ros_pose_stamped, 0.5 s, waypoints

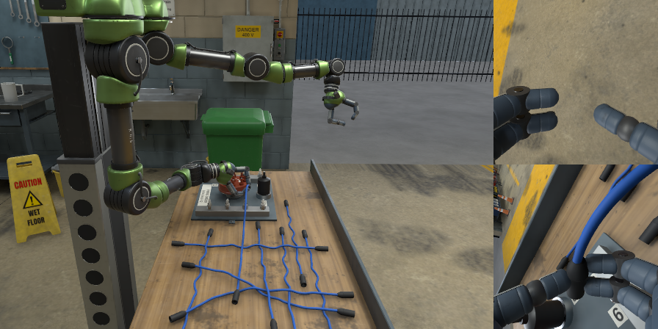R 431 119 142, 84 3 -53, -41 -59 -69, 9, tips 0 -12 126, 12 15 130, -12 13 131. L 840 285 363, 54 -43 -73, -82 -8 -56, 29, tips 0 24 130, 12 -23 131, -12 -23 131. Base. Camera 409 -1196 750, 1 93 -36, 100 0 1
right_pose: {position: {x: 0.4309, y: 0.1189, z: 0.1419}, orientation: {x: -0.786, y: 0.387, z: -0.424, w: 0.230}}
right_gripper: {position: 0.0091}
right_thumb: {thumb_x: 0.0000, thumb_y: -0.0119, thumb_z: 0.1262}
right_index: {index_x: 0.0115, index_y: 0.0153, index_z: 0.1300}
right_middle: {middle_x: -0.0115, middle_y: 0.0134, middle_z: 0.1308}
left_pose: {position: {x: 0.8399, y: 0.2851, z: 0.3631}, orientation: {x: -0.638, y: 0.676, z: -0.365, w: 0.052}}
left_gripper: {position: 0.0294}
left_thumb: {thumb_x: 0.0000, thumb_y: 0.0240, thumb_z: 0.1296}
left_index: {index_x: 0.0115, index_y: -0.0225, index_z: 0.1308}
left_middle: {middle_x: -0.0115, middle_y: -0.0225, middle_z: 0.1308}
base: {forward: 0.0000, left: 0.0000, turn_left: 0.000}

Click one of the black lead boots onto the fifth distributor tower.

right_pose: {position: {x: 0.4329, y: 0.2012, z: 0.1585}, orientation: {x: -0.801, y: 0.060, z: -0.549, w: 0.231}}
right_gripper: {position: 0.0000}
right_thumb: {thumb_x: 0.0000, thumb_y: 0.0041, thumb_z: 0.1167}
right_index: {index_x: 0.0115, index_y: -0.0036, index_z: 0.1170}
right_middle: {middle_x: -0.0115, middle_y: -0.0056, middle_z: 0.1168}
left_pose: {position: {x: 0.8401, y: 0.2851, z: 0.3630}, orientation: {x: -0.638, y: 0.676, z: -0.365, w: 0.052}}
left_gripper: {position: 0.0299}
left_thumb: {thumb_x: 0.0000, thumb_y: 0.0242, thumb_z: 0.1297}
left_index: {index_x: 0.0115, index_y: -0.0220, index_z: 0.1302}
left_middle: {middle_x: -0.0115, middle_y: -0.0220, middle_z: 0.1302}
base: {forward: 0.0000, left: 0.0001, turn_left: 0.000}
